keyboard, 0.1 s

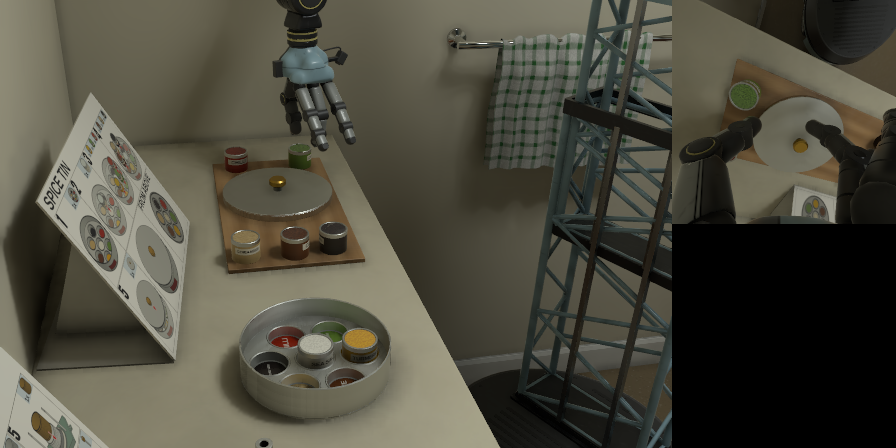R -51 592 1504, 4 100 -5, 52 -6 -85, 60, tips 0 -43 176, 30 124 157, 0 40 178, -30 123 159. Camera 711, 1 47 88, 100 -2 0

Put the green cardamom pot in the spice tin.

> a2 f2 w18
